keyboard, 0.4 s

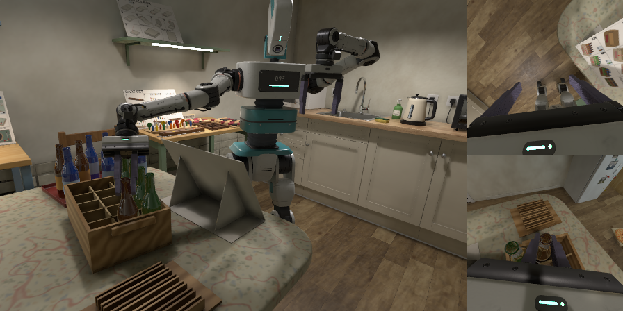R -287 319 700, 19 70 -69, -96 0 -26, 27. L 328 121 1048, 0 100 0, -96 0 -27, 128. Base. Camera 1250, 1 28 96, 100 -4 0

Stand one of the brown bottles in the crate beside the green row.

R> z24
